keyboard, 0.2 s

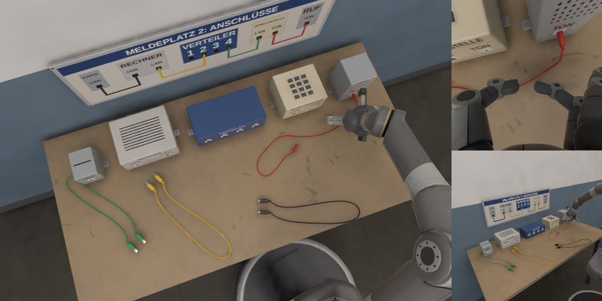R 432 1132 403, -8 92 38, 100 7 6, 24, tips 0 -25 158, 30 119 162, 0 22 160, -30 125 157. Base. Camera 2025, 1 97 24, 100 -1 0

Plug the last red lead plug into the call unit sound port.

> a36 f1 s22 k2 e7 l1 x1
